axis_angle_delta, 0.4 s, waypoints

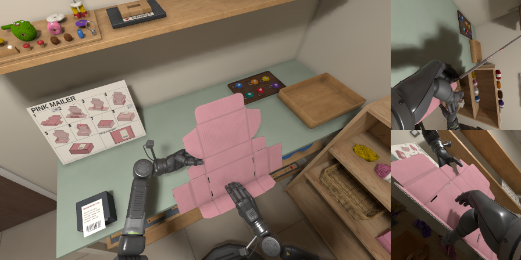R 383 -60 807, 83 13 -54, 50 24 83, 96, tips 16 -18 121, 21 98 126, 4 98 126, -12 99 121, -28 99 105. L 505 41 981, -44 -90 5, -75 39 53, 36, tips 15 -21 125, 21 -73 125, 4 -73 125, -12 -73 122, -27 -75 109. Base. Camera 169 130 1640, 58 -13 -80, -28 -96 -4

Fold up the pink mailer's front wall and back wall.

right position: 0.4 0.1 0.6; rotation: -0.01 0.90 -0.43 1.9; gripper: 8.9; thumb: -0.1 1.3 0.4; index: 0.0 0.0 0.0; middle: 0.0 0.0 0.0; ring: 0.0 0.0 0.0; little: 0.0 -0.1 0.0
left position: 0.0 0.0 0.0; gripper: 3.6; thumb: 0.0 0.0 0.0; index: 0.0 0.1 0.0; middle: 0.0 0.1 -0.1; ring: 0.0 0.0 0.0; little: 0.0 0.0 0.0
base: 0.0 0.0 0.0
